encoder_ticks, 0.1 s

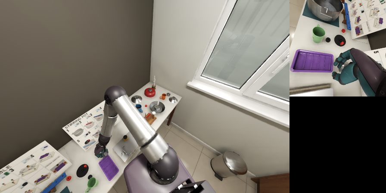R joints -16 64 22 106 -114 -4 55, 356 298 123, -8 -19 -98, 9 98 -20, 17, tips 15 31 124, 24 63 125, 7 63 124, -10 40 65, -21 39 59. Torso joints 902. Base. Camera 15 118 990, 63 -32 -71, -46 -89 0
1860,2775,2297,3250,757,1999,2676,17,15,31,124,24,63,125,7,63,124,-10,40,65,-21,39,59,902,0,0,2048

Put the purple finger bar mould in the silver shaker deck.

1669,2822,2165,3126,677,1828,2712,21,15,29,125,24,65,125,7,65,125,-10,40,67,-21,39,60,901,0,0,2048
